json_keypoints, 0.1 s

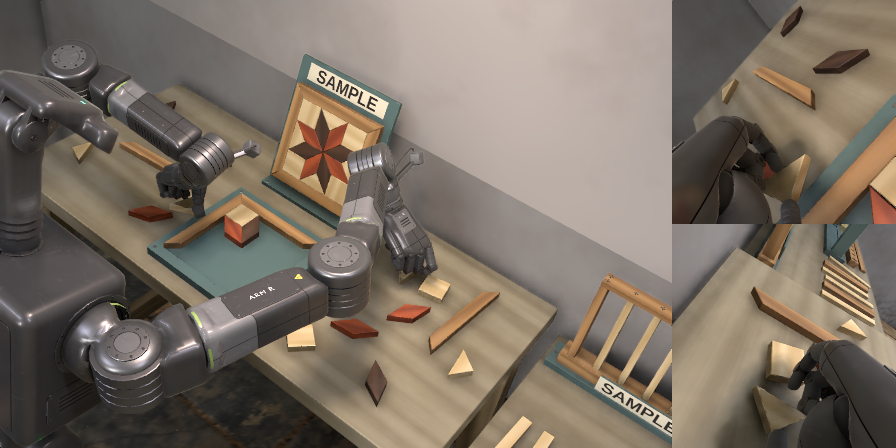R 664 -296 23, 10 -1 -99, -16 -99 0, 25, tips 16 19 106, 17 75 107, 6 43 74, -10 40 66, -22 39 60. L 459 92 57, 0 1 -100, -27 -96 -1, 17, tips 17 -24 107, 17 -68 108, 6 -45 63, -10 -42 56, -22 -42 51. Base. Camera -311 -770 1074, 62 41 -67, 63 -77 10
{"right": {"points": [652.2, -293.9, 142.7, 667.8, -273.4, 23.3, 660.5, -317.8, 23.2], "thumb": [16.3, 19.0, 106.1], "index": [16.7, 74.6, 107.4], "middle": [6.1, 43.4, 74.2], "ring": [-10.1, 39.8, 66.1], "little": [-21.7, 38.9, 59.7]}, "left": {"points": [458.5, 91.9, 176.7, 453.7, 74.6, 56.6, 463.8, 110.4, 56.8], "thumb": [17.3, -24.0, 107.3], "index": [17.1, -67.6, 108.1], "middle": [6.4, -44.7, 62.7], "ring": [-10.5, -41.9, 56.2], "little": [-21.9, -42.2, 51.0]}, "base": [0.0, 0.0, 0.000]}

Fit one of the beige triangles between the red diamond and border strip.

{"right": {"points": [652.1, -293.5, 142.8, 667.7, -272.9, 23.5, 660.4, -317.7, 23.4], "thumb": [16.2, 19.0, 106.0], "index": [16.7, 74.6, 108.2], "middle": [6.1, 43.4, 74.3], "ring": [-10.2, 39.8, 66.1], "little": [-21.4, 38.9, 59.7]}, "left": {"points": [466.6, 60.4, 175.6, 465.1, 50.2, 55.5, 468.0, 72.1, 55.7], "thumb": [17.4, -32.9, 104.0], "index": [18.3, -58.7, 104.7], "middle": [6.4, -44.8, 62.6], "ring": [-10.7, -42.1, 56.1], "little": [-21.1, -41.4, 51.5]}, "base": [-0.1, 0.0, 0.000]}
